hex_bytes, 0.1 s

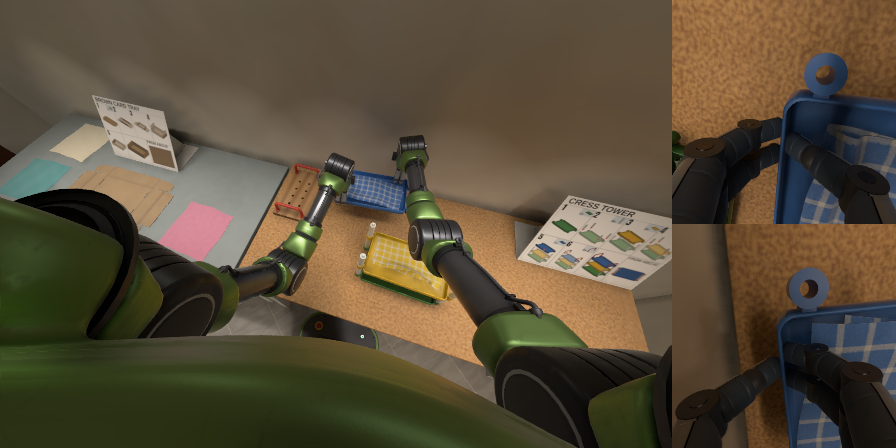R 263 760 612, 2 100 -6, -22 -5 -97, 0, tips 0 -9 144, 12 6 146, -12 6 146. L 26 759 500, 0 99 -15, 22 15 96, 0, tips 0 7 145, 12 -7 146, -12 -7 146. Base. Camera 907, 0 89 46, 100 0 0

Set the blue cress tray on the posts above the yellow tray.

80480578A800800800FFF8008008008008008008008008007FC7EF78A800800800FFF800800800800800800800800800800800800
